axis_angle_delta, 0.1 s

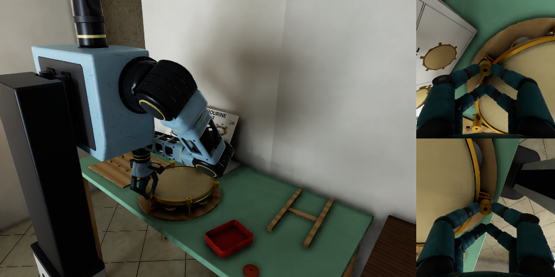R 214 95 80, 0 0 -100, -96 -27 0, 14, tips 19 -15 131, 19 15 131, -19 7 128, -19 -5 128. L 506 94 81, 0 0 -100, -79 -61 0, 13, tips 19 14 130, 19 -15 131, -19 -5 127, -19 6 128. Base. Camera -268 -658 651, 68 62 -38, 67 -74 0

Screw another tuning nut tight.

right position: 1.1 -0.2 0.0; rotation: 0.00 0.00 -1.00 39.5; gripper: 0.0; thumb: 0.0 1.0 -0.4; index: -0.1 -1.6 -0.7; middle: 0.0 -0.7 -0.4; ring: 0.0 0.7 -0.3
left position: 1.2 0.5 0.0; rotation: 0.00 0.00 -1.00 41.5; gripper: 0.0; thumb: 0.0 -1.2 -0.5; index: 0.0 2.2 -1.0; middle: 0.0 1.0 -0.5; ring: 0.0 -1.1 -0.6
base: 0.0 0.0 0.0
